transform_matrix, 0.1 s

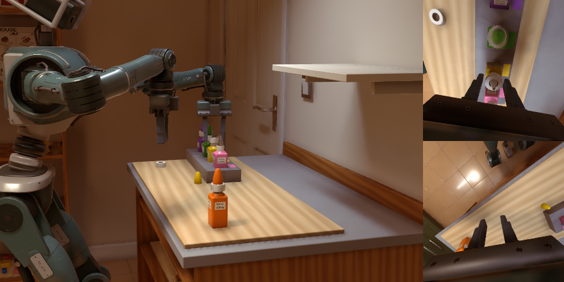R 372 -263 1050, 0 1 -100, 21 98 1, 31. L 544 67 992, 1 0 -100, 100 -2 1, 43. Base. Camera 358 -1782 1320, 9 98 -18, 100 -10 0
right matrix: -0.977 0.214 0.003 0.372 0.214 0.977 0.005 -0.263 -0.002 0.006 -1.000 1.050; gripper: 0.031
left matrix: 0.016 1.000 0.007 0.544 1.000 -0.016 -0.004 0.067 -0.003 0.007 -1.000 0.992; gripper: 0.043
base: 0.000 0.000 0.000

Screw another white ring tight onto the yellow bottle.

right matrix: -0.977 0.214 0.003 0.371 0.214 0.977 0.005 -0.264 -0.002 0.006 -1.000 1.050
left matrix: -0.338 0.941 0.004 0.544 0.941 0.338 0.000 0.067 -0.001 0.004 -1.000 0.992; gripper: 0.028
